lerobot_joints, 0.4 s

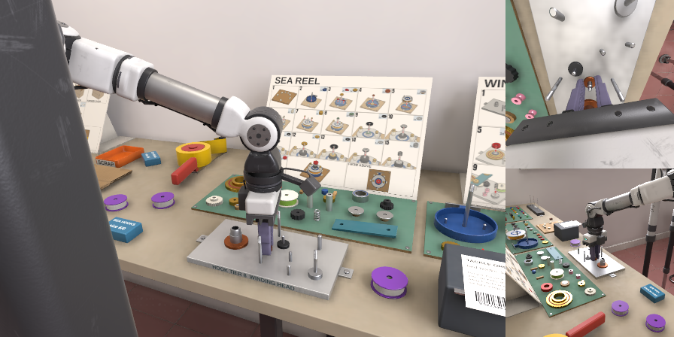R joints -37 99 111 124 94 67 1, 604 -136 19, 0 0 -100, -100 -5 0, 19. Torso joints 646. Base. Camera 44 -266 411, 89 24 -38, 24 -97 -5
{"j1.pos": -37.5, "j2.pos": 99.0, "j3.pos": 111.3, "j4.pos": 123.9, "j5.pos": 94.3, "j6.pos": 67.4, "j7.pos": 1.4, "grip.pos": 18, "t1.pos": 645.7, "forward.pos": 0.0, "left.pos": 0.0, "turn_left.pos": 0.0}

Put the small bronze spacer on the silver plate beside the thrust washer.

{"j1.pos": -37.5, "j2.pos": 99.0, "j3.pos": 111.3, "j4.pos": 123.9, "j5.pos": 94.3, "j6.pos": 67.4, "j7.pos": 1.4, "grip.pos": 31, "t1.pos": 645.7, "forward.pos": -0.2, "left.pos": 0.0, "turn_left.pos": 0.0}
